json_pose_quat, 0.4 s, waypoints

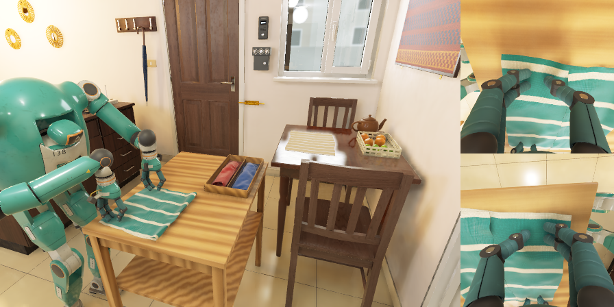R 420 -104 782, -1 0 -100, -100 -1 1, 20, tips 0 -20 145, 12 18 147, -12 18 147. L 440 127 782, 1 0 -100, 100 0 1, 20, tips 0 19 145, 12 -18 147, -12 -18 147. Base. Camera 1076 -694 1356, -29 87 -39, 95 31 -1
{"right": {"position": [0.420, -0.104, 0.782], "rotation": [0.003, 0.710, -0.704, -0.001], "gripper": 0.020, "thumb": [0.000, -0.020, 0.145], "index": [0.012, 0.018, 0.147], "middle": [-0.012, 0.018, 0.147]}, "left": {"position": [0.440, 0.127, 0.782], "rotation": [0.003, 0.708, 0.706, 0.005], "gripper": 0.020, "thumb": [0.000, 0.019, 0.145], "index": [0.012, -0.018, 0.147], "middle": [-0.012, -0.018, 0.147]}, "base": [0.000, 0.000, 0.000]}

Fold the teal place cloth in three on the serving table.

{"right": {"position": [0.409, -0.104, 0.780], "gripper": 0.021}, "left": {"position": [0.426, 0.127, 0.780], "thumb": [0.000, 0.020, 0.145]}}
